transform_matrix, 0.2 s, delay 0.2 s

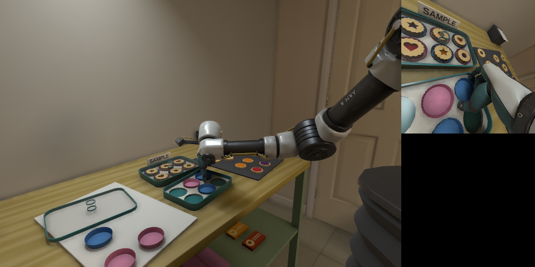R 387 -618 25, 0 0 -100, 11 -99 0, 46, tips 15 5 124, 15 88 125, 6 44 68, -10 41 61, -21 40 55. Base. Camera 384 191 411, 1 -97 -26, -100 0 -3
matrix: 0.994 0.109 0.001 0.387 0.109 -0.994 -0.001 -0.618 0.001 0.001 -1.000 0.025; gripper: 0.046; thumb: 0.015 0.005 0.124; index: 0.015 0.088 0.125; middle: 0.006 0.044 0.068; ring: -0.010 0.041 0.061; little: -0.021 0.040 0.055
base: 0.000 0.000 0.000

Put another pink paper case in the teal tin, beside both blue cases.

matrix: 0.994 0.109 0.002 0.387 0.109 -0.994 0.000 -0.618 0.002 0.000 -1.000 0.035; gripper: 0.047; index: 0.015 0.089 0.125; middle: 0.006 0.044 0.073; ring: -0.010 0.041 0.064; little: -0.021 0.039 0.059
